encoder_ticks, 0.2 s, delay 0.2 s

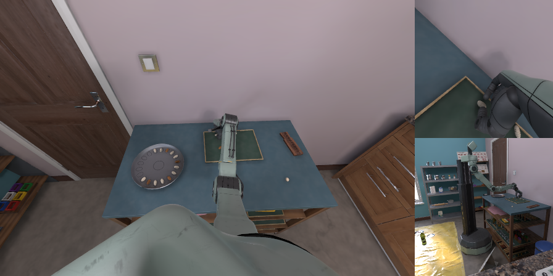R joints -48 37 64 12 -66 -20, 521 578 834, 0 -1 -100, 40 92 -1, 10, tips 22 35 129, 24 77 130, 8 53 90, -13 49 79. Torso joints 625. Base. Camera 75 64 1602, 37 53 -76, 82 -58 0
1499,2464,2781,2180,1296,1825,10,22,35,129,24,77,130,8,53,90,-13,49,79,625,0,0,2048

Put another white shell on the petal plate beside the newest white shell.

1499,2460,2765,2182,1319,1820,11,22,35,129,24,77,130,8,53,90,-13,49,79,625,0,0,2048
